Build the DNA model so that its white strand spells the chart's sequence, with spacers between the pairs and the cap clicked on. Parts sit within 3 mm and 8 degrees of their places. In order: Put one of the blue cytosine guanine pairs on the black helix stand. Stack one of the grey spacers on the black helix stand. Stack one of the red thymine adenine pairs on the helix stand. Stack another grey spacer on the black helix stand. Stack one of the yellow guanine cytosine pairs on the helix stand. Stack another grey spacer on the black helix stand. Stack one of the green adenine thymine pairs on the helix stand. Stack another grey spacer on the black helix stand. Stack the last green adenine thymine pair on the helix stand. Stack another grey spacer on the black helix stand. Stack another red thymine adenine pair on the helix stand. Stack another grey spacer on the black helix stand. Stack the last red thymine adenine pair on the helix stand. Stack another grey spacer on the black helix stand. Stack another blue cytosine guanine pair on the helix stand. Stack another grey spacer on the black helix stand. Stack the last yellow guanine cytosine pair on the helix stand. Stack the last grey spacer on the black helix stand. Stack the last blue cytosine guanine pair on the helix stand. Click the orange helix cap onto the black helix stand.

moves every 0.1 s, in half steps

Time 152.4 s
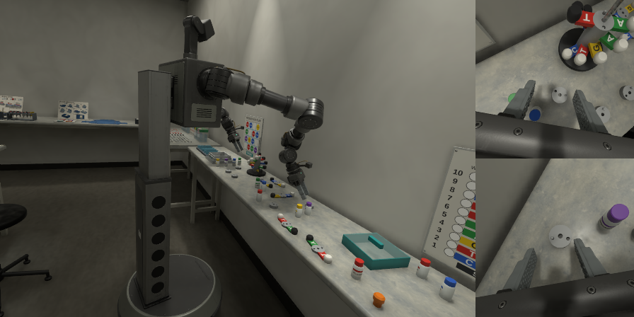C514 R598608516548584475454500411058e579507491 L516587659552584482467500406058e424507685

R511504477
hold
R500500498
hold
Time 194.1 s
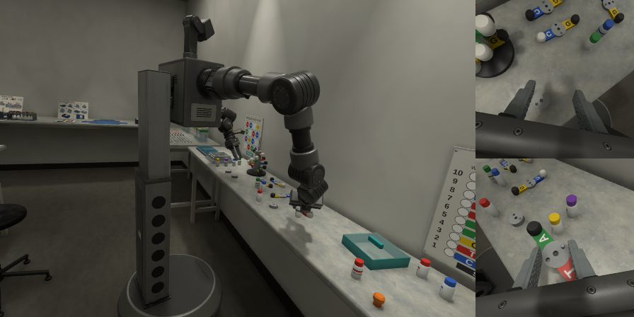C514 R575598468511564576599499485041e541493409 L514587596547587482464500407058e462516668

R475466622500482500500
R477464621500484502500
R477464621500484502500
R475464622500484500500
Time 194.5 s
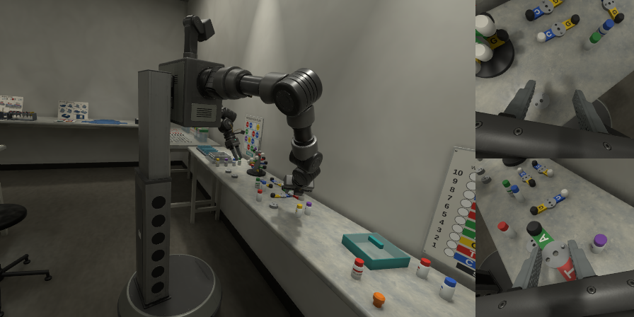C514 R571591491503564577600500496041e543492411 L514587596547587482464500407058e462516668

R475464622500484500500
R477466619500486500500
R476466617500486500500e542520542
R477464619500484500500e547524547
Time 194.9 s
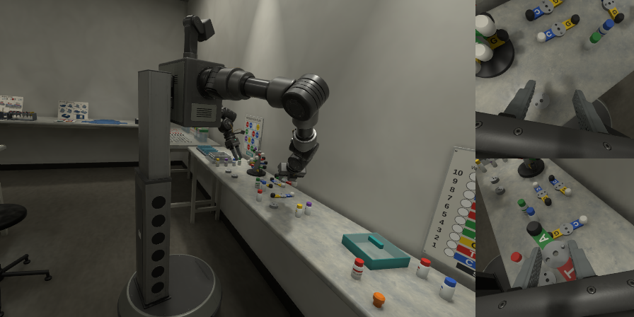C514 R567584514495564576600500506041e551495417 L514587596547587482464500407058e462516668

R475464620500484500500e551526557
R475462622500484500500e558518567
R475464620500486500500
R477464621500486500500
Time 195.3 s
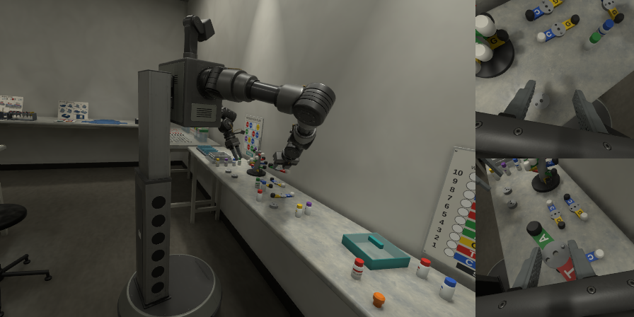C514 R562578537488565575599500516041e561499429 L514587596547587482464500407058e462516668

R477464619500486500500
R477462619500484500500
R474462618500484500500e554498607
R477462619500484500500
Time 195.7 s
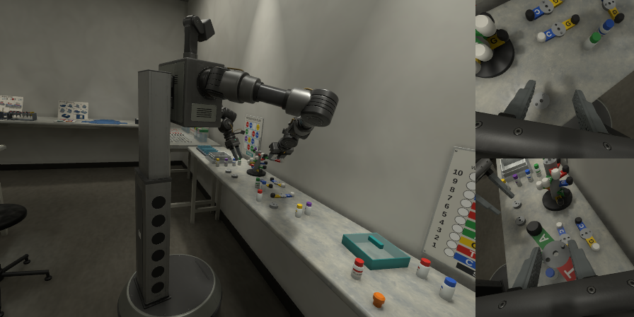C514 R557571560480565574596500526041e572501448 L514587596547587482464500407058e462516668

R477462619500484500500
R477462619502484500500
R476462617500486500500
R475464620500486500500e521482625
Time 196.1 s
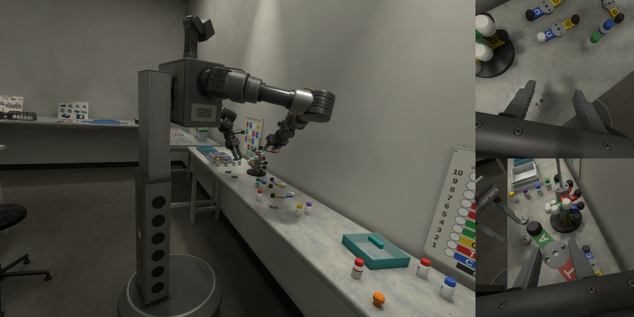C514 R553564583472565571593500536041e579500471 L514587596547587482464500407058e462516668

R477464619500484500500
R477464619500484500500
R479464619500486500500
R479464619502490500500
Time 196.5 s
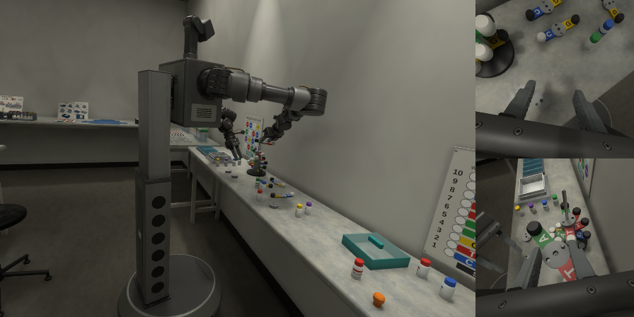C514 R549557606465565568589501545041e581496495 L514587596547587482464500407058e463516668

R478468615502492500500
R480472609500494500500
R485476597
R488482579
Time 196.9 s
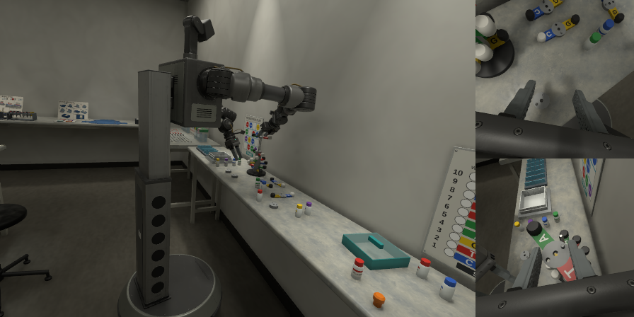C514 R546552626462565566587501549041e577493516 L514587596547587482464500407058e463516668

R493490554
R494494536
R499496518
hold
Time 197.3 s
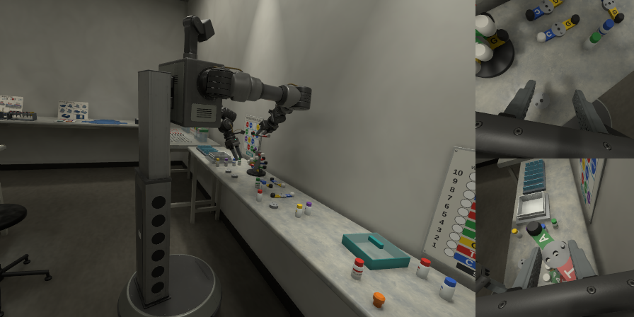C514 R545551632463565567587501548041e574493524 L514587596547587482464500407058e463516668

hold
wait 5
R500502500502500500500
R498506500504498500500
R498510500
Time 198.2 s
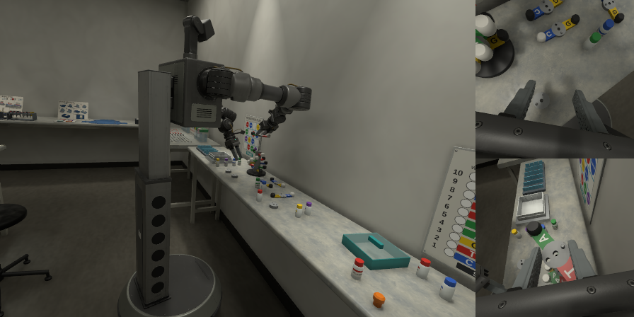C514 R545551633463564567587500549041e574493524 L514587596547587482464500407058e463516668

R500512500
R500516500
R500518500
R498514500
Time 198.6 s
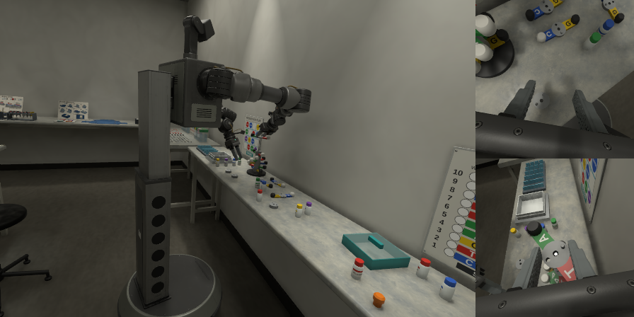C514 R545554633462563567587500549041e574495524 L514587596547587482464500407058e463516668

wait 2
R500500498
hold
R500504500
R500512500
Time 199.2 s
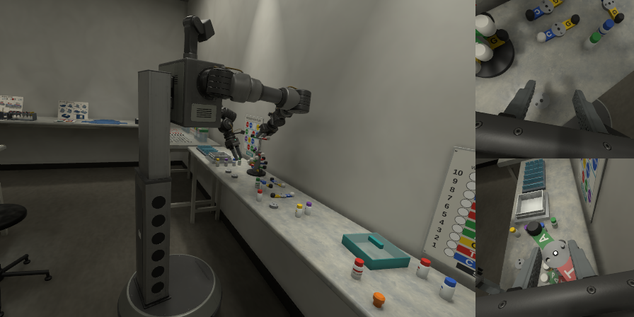C514 R545555633462563568587500549041e573496524 L514587596547587482464500407058e463516668

R500530500
R500552500
R500568500
R500574500
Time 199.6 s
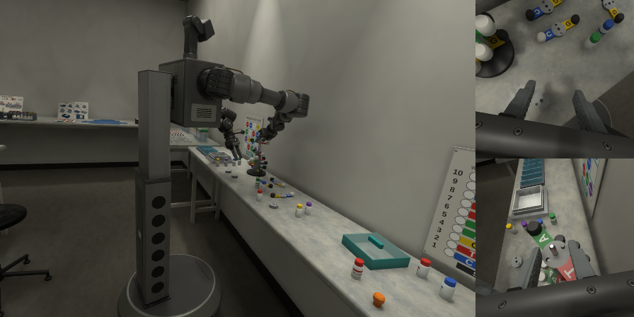C514 R544564633462563567587500549041e572501525 L514587596547587482464500407058e463516668

R502566498
R500552498
R500532500
R500520500
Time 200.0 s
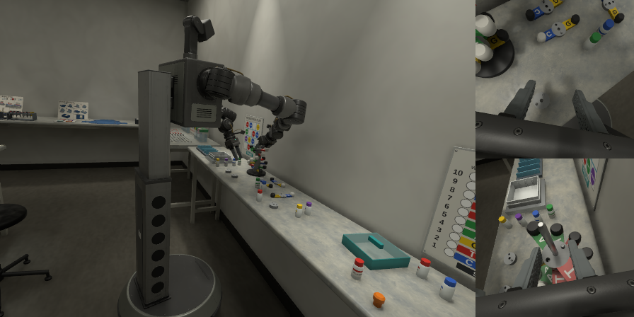C514 R545575633462563567587500549041e570508526 L514587596547587482464500407058e463516668

R500512500
hold
R500502500
hold
hold
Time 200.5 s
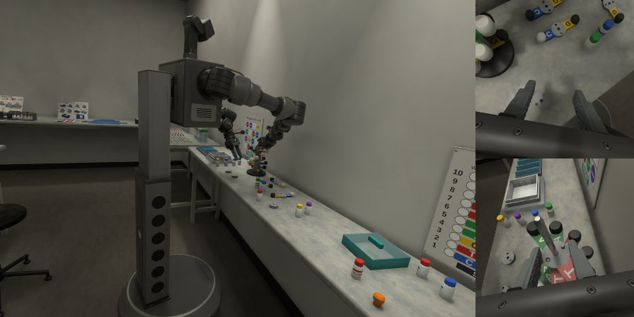C514 R545576633462563568587500549041e570509526 L514587596547587482464500407058e463516668

R500502500500500500515
hold
hold
hold
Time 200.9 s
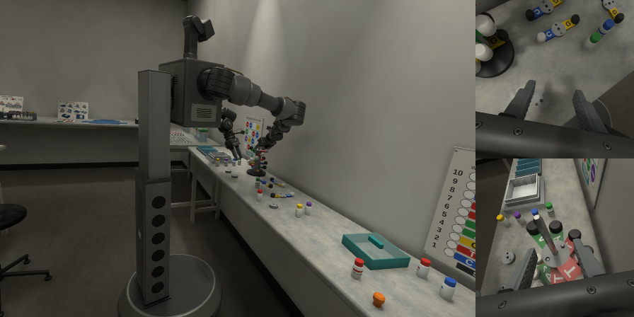C514 R545576633462563567587500549056e570509526 L514587596547587482464500407058e463516668

R502494494 L498506502500498500500
R507486486 L492518504500496500500
R516472471e518474471 L487540511500486498500
R525458453 L479566517498474494500e446564501
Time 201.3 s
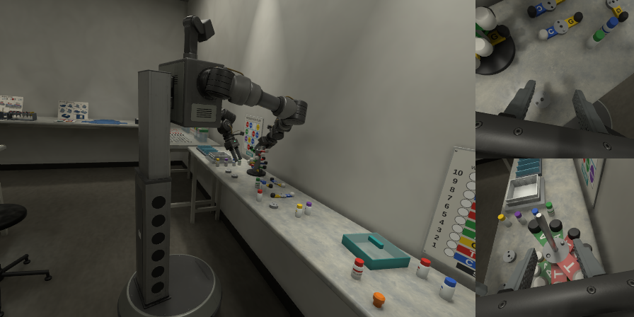C514 R546574630462563568587500549056e572507524 L513591597547586483467500406058e460519669

R530458428498502500503 L473582524498464494500e428582502
R529472406492506496500 L471582526498464494500e418586497
R524494389486512493500 L477564521500472494500e428568496
R519516379479518491500 L485544515502484496500
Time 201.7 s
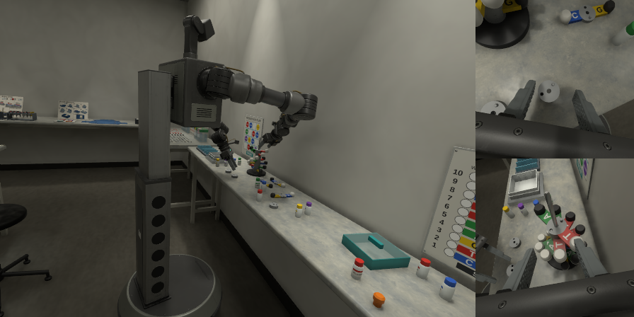C514 R551568614466567566589500546059e578500509 L508605601553584493488499401058e447534668

R515532373475522489500 L490526509502492498500
R515538375473522489500
R513544375469524490500
R513548375467526490500e505480450
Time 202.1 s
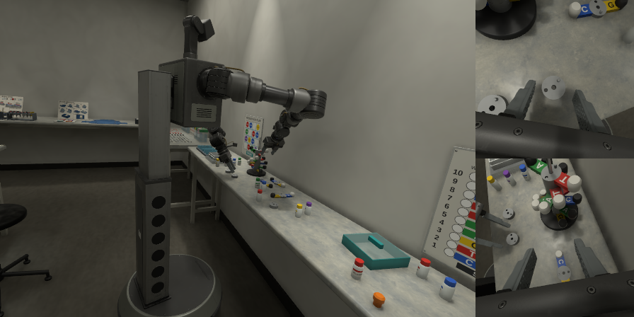C514 R554575590481579558595500532059e581498493 L507609602554584496491500400058e443537668

R509548377467526492500
R507546379470524494500
R504542390476518495500
R503534406484512497500 L500500500
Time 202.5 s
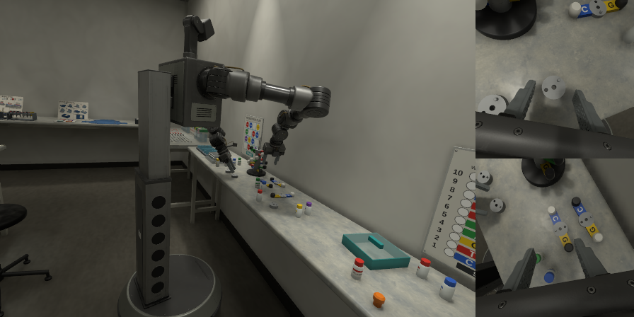C514 R556584567493590544599500516059e581496484 L507609603554584496491500400058e443537668

R500526430
R499516454496502500500
R499508476
hold
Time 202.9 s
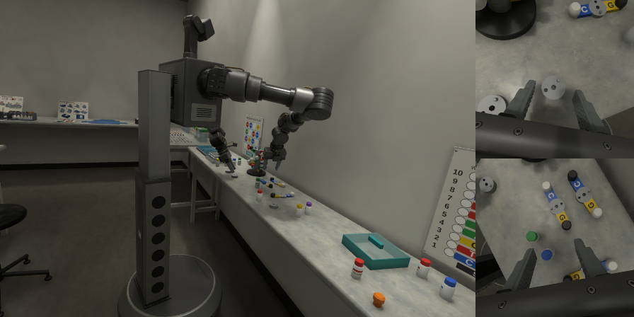C514 R556587557495591540599500514059e580497476 L507609602554584496491500400058e443537668

hold
R500500500
hold
hold
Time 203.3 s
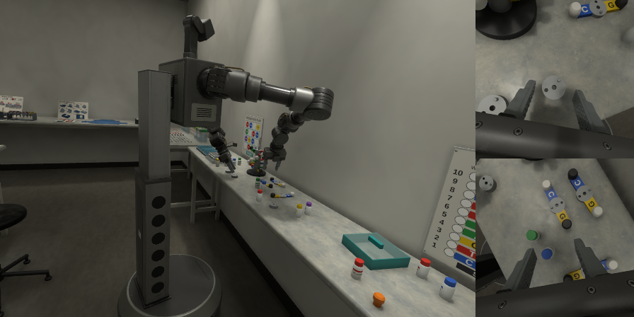C514 R556588556494591540599500514059e580497476 L507609603554584495491500400058e443537668

L506506500
L512514499
L516524497498498500500
L516528497498496500500
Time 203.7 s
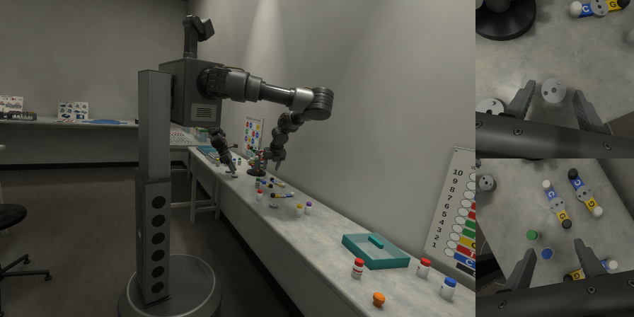C514 R556588556494591540599500514059e580497476 L509611602554584496492500400058e444538667

L512528497
L508522498
L502518500
L500512500
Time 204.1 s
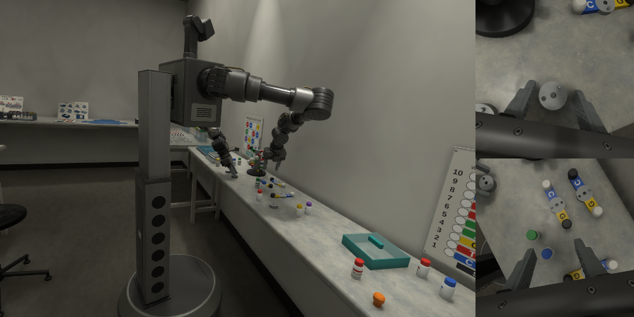C514 R556588556494591540599500514059e580497476 L510616602554584496493499400058e444540665

hold
L500502500
hold
L500500500500500500478
hold
